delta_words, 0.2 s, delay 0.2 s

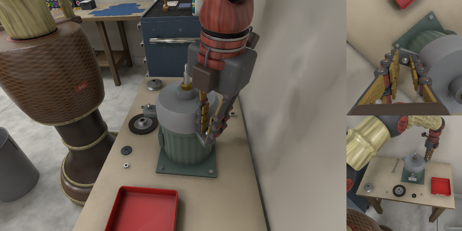R 58 285 279, -3 100 7, -71 -7 70, 20. Camera 1191, -4 66 75, 100 6 0

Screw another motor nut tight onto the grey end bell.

R left 1 down 8 away 2 tipaway 1 ccw 45 tipright 4 close 10
